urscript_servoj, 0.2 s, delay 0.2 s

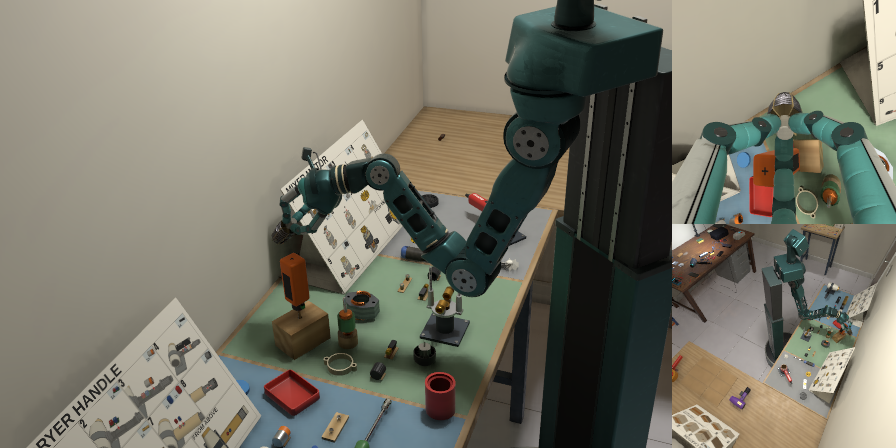R joints 57 15 125 26 -65 145, 404 -400 279, 42 -51 -75, -78 22 -58, 10, tips 0 -12 152, 12 7 152, -12 7 152. Torso joints 702. Base. Camera 878 966 1134, -33 -79 -52, -90 43 -8
servoj([0.9960, 0.2548, 2.1819, 0.4555, -1.1281, 2.5292])
rq_move(238)
set_thumb([0.000, -0.012, 0.152])
set_index([0.012, 0.007, 0.152])
set_middle([-0.012, 0.007, 0.152])
set_torso([0.702])
set_base([0.000, 0.000, 0.0000])

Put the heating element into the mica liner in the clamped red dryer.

servoj([1.0101, 0.2526, 2.1916, 0.4695, -1.1363, 2.5267])
rq_move(255)
set_thumb([0.000, 0.000, 0.146])
set_index([-0.004, -0.003, 0.142])
set_middle([0.004, -0.003, 0.143])
set_base([-0.011, 0.000, -0.0197])
